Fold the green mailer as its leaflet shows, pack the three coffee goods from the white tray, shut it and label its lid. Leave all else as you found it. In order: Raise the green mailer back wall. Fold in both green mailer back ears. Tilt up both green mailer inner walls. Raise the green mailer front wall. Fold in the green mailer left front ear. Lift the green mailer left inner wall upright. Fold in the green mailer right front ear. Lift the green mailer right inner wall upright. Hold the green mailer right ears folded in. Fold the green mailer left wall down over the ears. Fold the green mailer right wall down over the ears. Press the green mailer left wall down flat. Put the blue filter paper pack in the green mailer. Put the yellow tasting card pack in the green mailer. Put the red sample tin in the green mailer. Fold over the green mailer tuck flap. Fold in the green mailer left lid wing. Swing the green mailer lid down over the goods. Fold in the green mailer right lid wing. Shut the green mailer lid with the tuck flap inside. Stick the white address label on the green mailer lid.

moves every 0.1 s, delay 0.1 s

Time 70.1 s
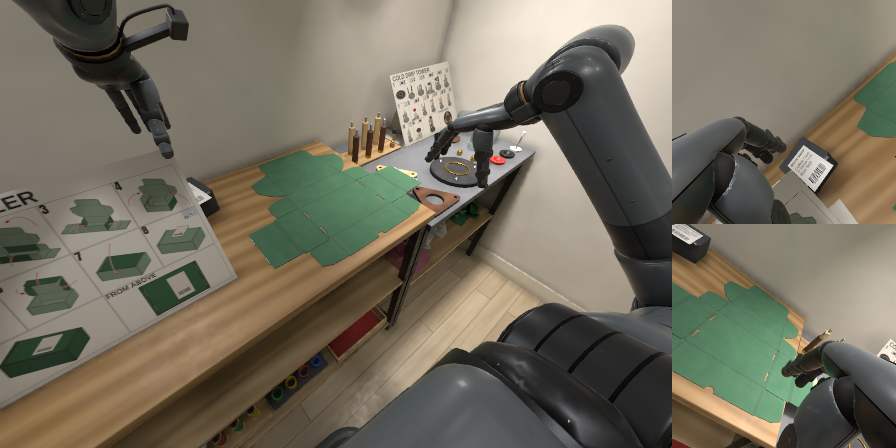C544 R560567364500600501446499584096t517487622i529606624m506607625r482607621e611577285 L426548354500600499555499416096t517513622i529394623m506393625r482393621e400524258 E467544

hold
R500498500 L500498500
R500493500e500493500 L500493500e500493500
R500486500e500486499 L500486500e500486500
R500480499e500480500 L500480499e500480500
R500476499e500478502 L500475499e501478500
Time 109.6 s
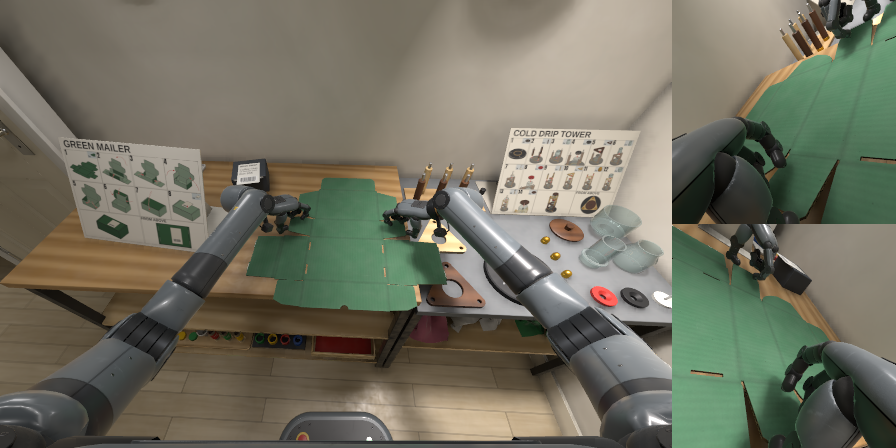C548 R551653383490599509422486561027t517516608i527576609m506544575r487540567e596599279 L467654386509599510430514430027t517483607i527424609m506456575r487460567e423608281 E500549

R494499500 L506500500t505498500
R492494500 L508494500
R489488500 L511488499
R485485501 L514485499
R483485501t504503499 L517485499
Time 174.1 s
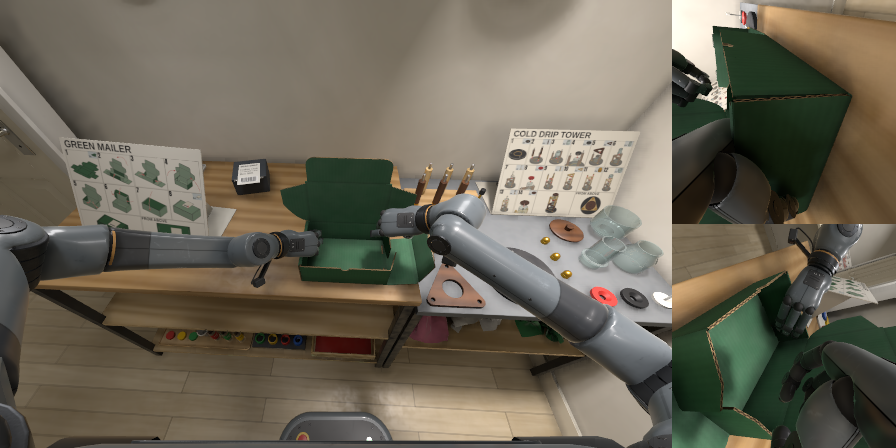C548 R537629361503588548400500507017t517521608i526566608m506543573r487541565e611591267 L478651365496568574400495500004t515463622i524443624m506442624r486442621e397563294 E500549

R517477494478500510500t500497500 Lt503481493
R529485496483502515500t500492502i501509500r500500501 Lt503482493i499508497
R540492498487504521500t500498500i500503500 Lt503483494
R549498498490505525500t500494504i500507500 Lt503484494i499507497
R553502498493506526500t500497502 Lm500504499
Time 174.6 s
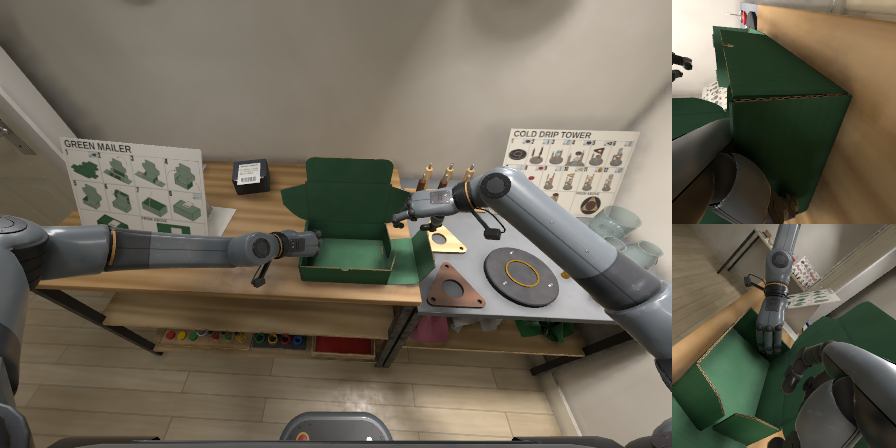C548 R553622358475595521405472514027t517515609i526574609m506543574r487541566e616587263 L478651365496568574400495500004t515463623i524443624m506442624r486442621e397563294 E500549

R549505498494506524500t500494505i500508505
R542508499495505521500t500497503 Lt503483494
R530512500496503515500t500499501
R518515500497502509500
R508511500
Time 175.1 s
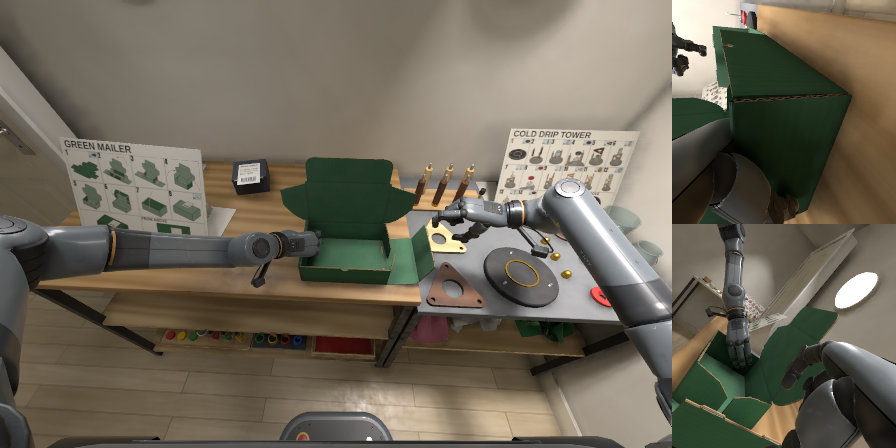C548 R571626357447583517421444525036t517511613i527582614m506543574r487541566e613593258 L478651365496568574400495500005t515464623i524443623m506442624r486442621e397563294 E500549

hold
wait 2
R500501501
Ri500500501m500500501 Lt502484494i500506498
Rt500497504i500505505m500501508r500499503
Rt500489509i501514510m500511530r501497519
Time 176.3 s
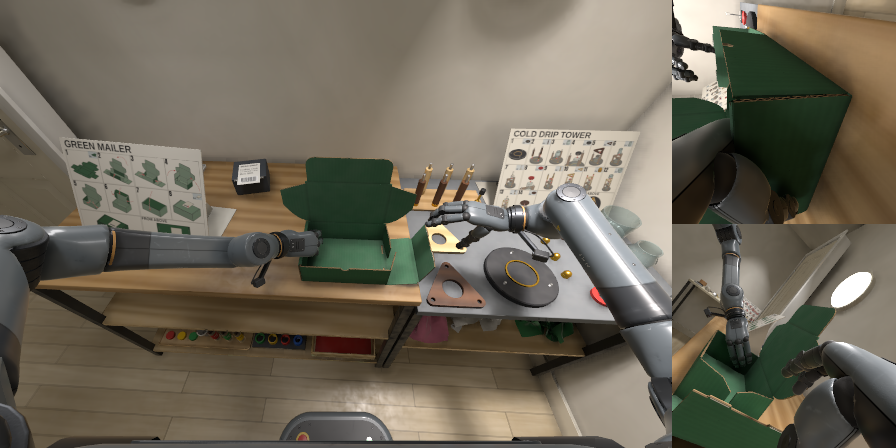C548 R571627357447583517421444525096t517488622i529606623m506599626r483599623e613594258 L478651365496568574400495500005t515463623i524442624m506442624r486442621e397563294 E500549

Rt500499500m500508499r499508498
hold
hold
Rr500501500
hold
R498501499500498497500
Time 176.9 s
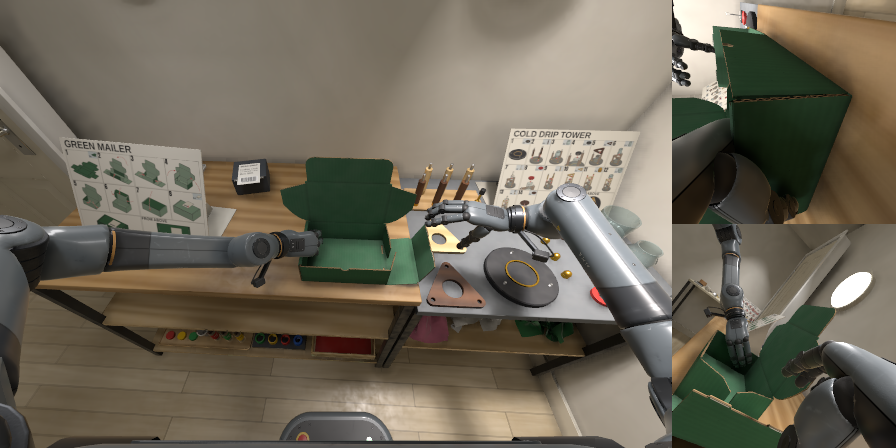C548 R571627357447583517421444525096t516487622i529606623m506607625r482607621e613594258 L478651365496568574400495500005t515463623i524442624m506442624r486442621e397563294 E500549

R494503495498493489500
R491506492496488481500
R488509491495486477500
R486513492495488477500
R483520496496493477500
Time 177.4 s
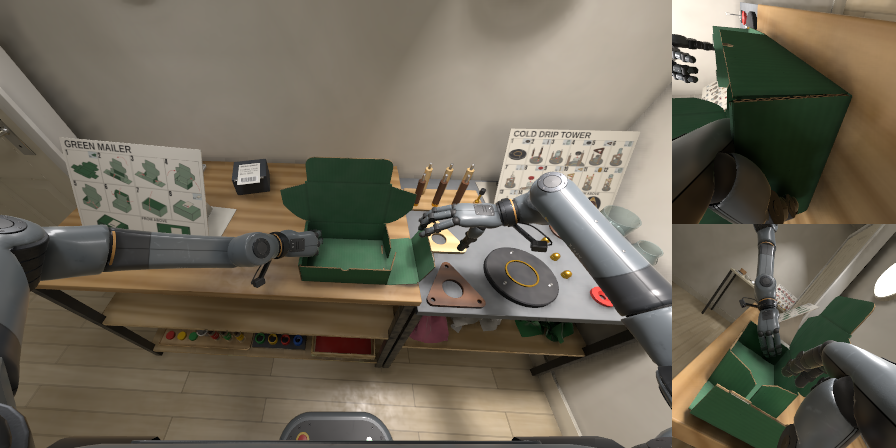C548 R568631353471596505405470512096t516487622i529606623m506607625r482607621e615587264 L478651365496568574400495500005t515463623i524442624m506442624r486442621e397563294 E500549

R481527499497496479500
R483532501499499486500
R485531501500500494500
R482522501
R476511502500500500500
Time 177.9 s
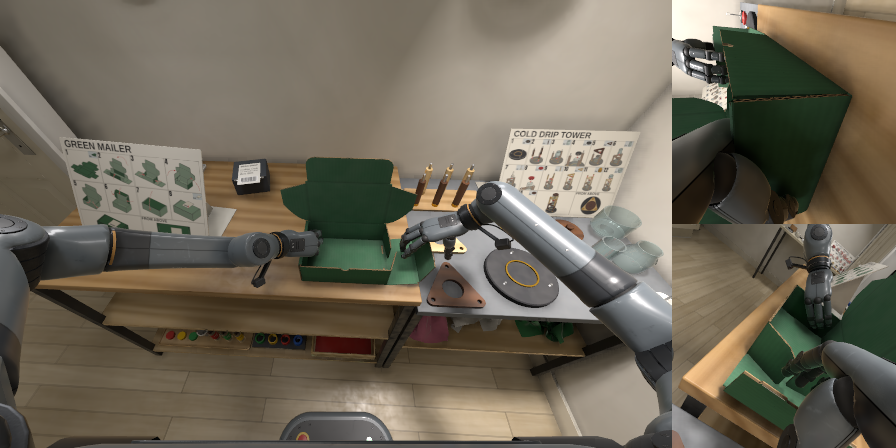C548 R562644352496600500400496508096t516487622i529606623m506607625r482607621e612589268 L479651365496568574400495500005t515463623i524442624m506442624r486442621e397563294 E500549

R471504502
R474494502500500501500
R487471501500500504500e505492502
R502453501501501508500m500499500r500499500
R515453502502502512500
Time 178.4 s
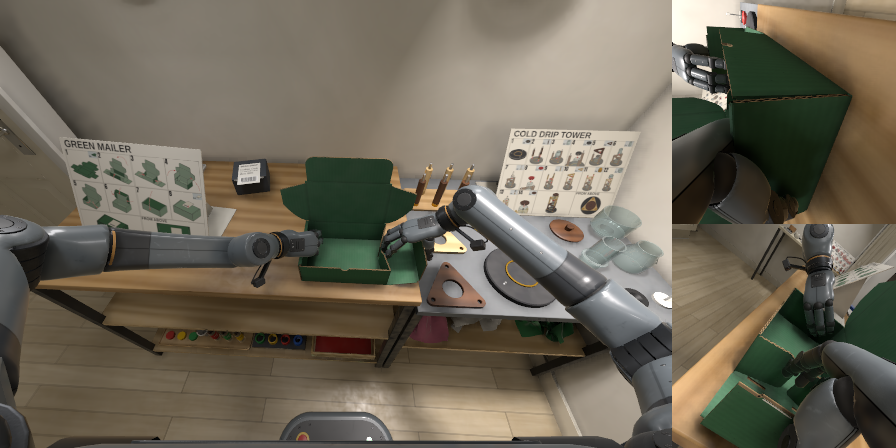C548 R550639352492600501401492509096t516487622i529606623m506607625r482607621e611588270 L479651365496568574400495500005t515463622i524442624m506442624r486442621e397563294 E500549

R525465504502504515500t500503501i500497501m500496500r500496500
R535479506503508520500t500505501i499494502m500499500
R542491508504510523500t501500500i500495501
R543501508504510522500t500503501i500496501m500496500r500496500
R537508507504509519500t500509502i500496501m500497500r501494500
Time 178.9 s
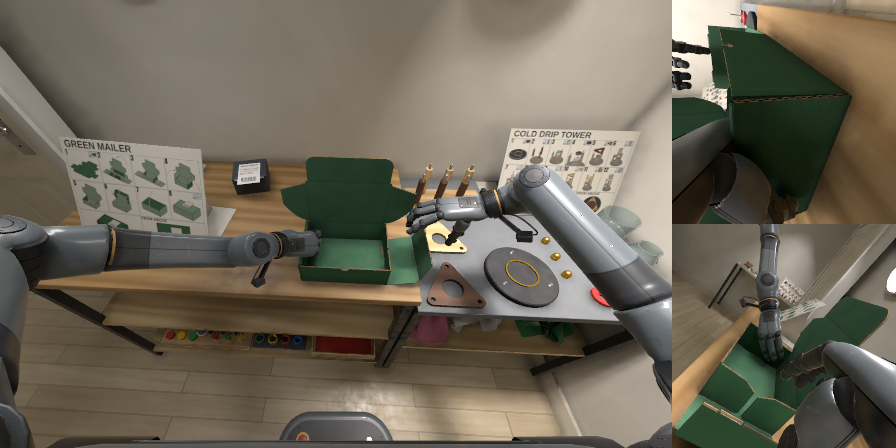C548 R565625355461591510410460519096t517490623i528600625m506605625r482603621e614591261 L478651365496567574400495500005t515463623i524442624m506442624r486442621e397563294 E500549

R525513505503506513500t500504501i500499500m500499500r500498500 L500503500501500500500m500505498r500502500
R514514503501504508500t500504500i500498500m500496500r500497500
R506509501t500506501i500497500m500497500
Rt500499500i500501500m500499500r500499500
Rt500499500i500501500m500499500r500499500
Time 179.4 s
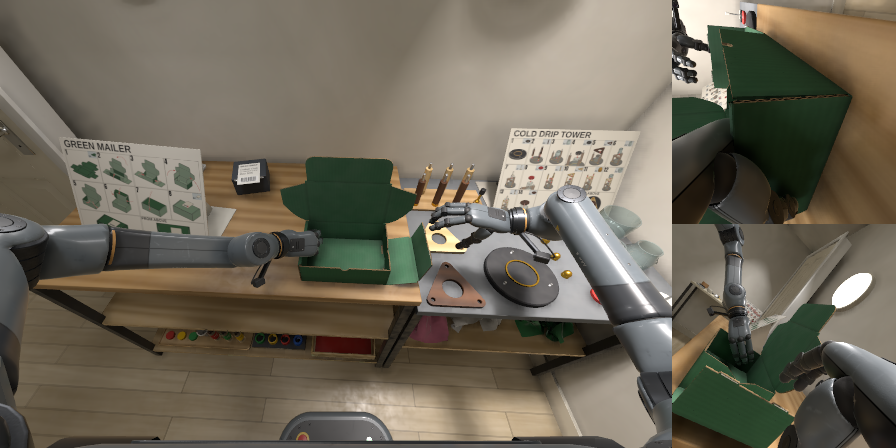C548 R574629357446583516421444524082t517499624i528596625m506599625r483597621e611595259 L478651365496567574400494500005t515463622i524442624m506442624r486442622e397563294 E500549

Rt500510501i500495501m500496500
Rt501525500i499486501m500492500
Rt500496499i500502499m500499500
R500499500t500489498i501505499
R499498499m500503500
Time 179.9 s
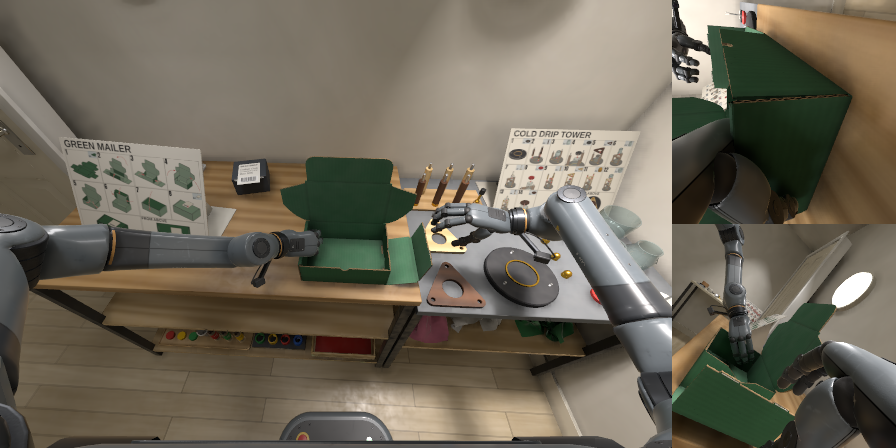C548 R574629357446583516421444524077t517502625i528595625m506596625r483597621e612595259 L478651365496567574400495500005t515463622i524442624m506442624r486442622e397563294 E500549

hold
R500500500
hold
hold
R501504501t500503500i500498500m500497500r500497500 Lr500503499
R501508500t500505501i500499500m500499500r500495500
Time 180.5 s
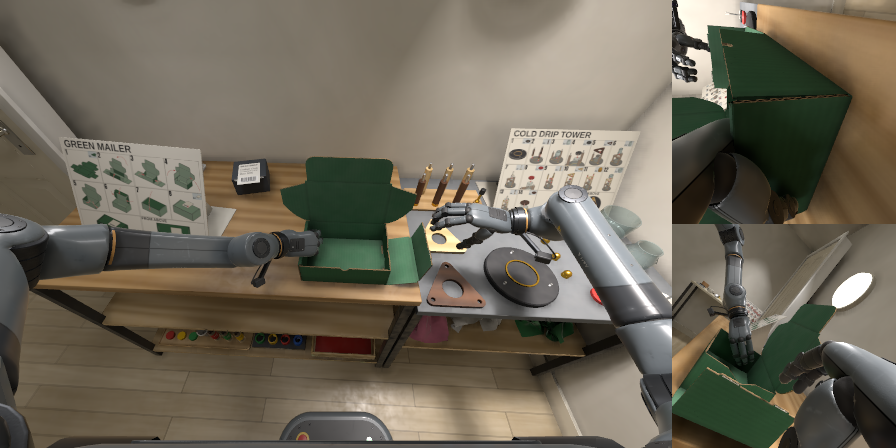C548 R574629357446583516421444524083t517497624i528596625m506597625r483596621e612595259 L478651365496567574400495500005t515463622i524442624m506442624r486442622e397563294 E500549

R502509500t500519501i499491501m500495500
R502509500t500504500i500497500m500496500r500496500e500499501
R502509501t500501499i499493499m500495500r500495500
R502509501t500498499i500498499m500495500r500495500
R501509500t500502499i500498499m500495500r500495500
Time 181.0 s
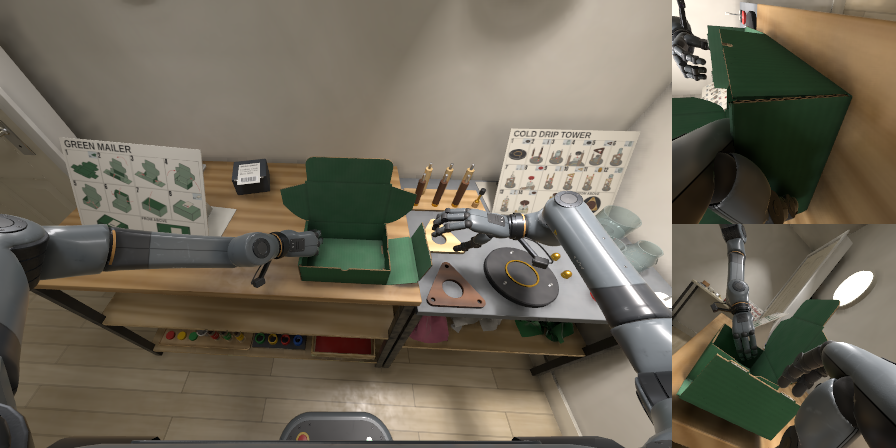C548 R575634356446583516421444524067t517505624i527588625m506590625r484588621e611596260 L478651365496567574400494500005t515463622i524442624m506442624r486442622e397563294 E500549

R501510500t500504500i500495500m500495500r500495500
R499512500501501501500t500504500m500495500
R496513501501500503500t500510500i500494500m500497500
R496514501501500503500t501522497i499489499m500494499
R495515501501500503500t500503500i500498500m500498500
